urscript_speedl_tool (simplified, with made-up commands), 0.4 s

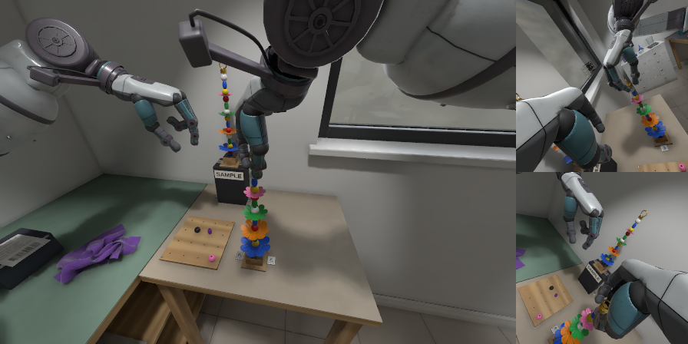R -7 158 304, 0 100 5, -28 -5 96, 20, tips 21 39 153, 34 79 155, 8 81 154. L -185 147 410, 28 96 6, -94 29 -17, 13, tips 21 -34 153, 23 -82 155, 8 -54 93. Base. Head 10 30. Camera 1270, 0 50 87, 100 0 0

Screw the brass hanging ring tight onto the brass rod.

right: speedl(in_tool([-0.005, 0.001, -0.001, 0.00, 0.07, -1.60]), a=5)
right: rq_move(212)
right: set_thumb([0.000, 0.000, 0.000])
right: set_index([0.000, -0.003, -0.001])
right: set_middle([0.001, -0.007, 0.000])
left: speedl(in_tool([0.000, 0.000, 0.000, 0.00, 0.00, 0.00]), a=5)
left: rq_move(226)
left: set_thumb([0.000, 0.000, 0.000])
left: set_index([0.000, 0.000, 0.000])
left: set_middle([0.000, 0.000, 0.000])
set_base([0.000, 0.000, 0.000])
set_head([0.00, 0.00])
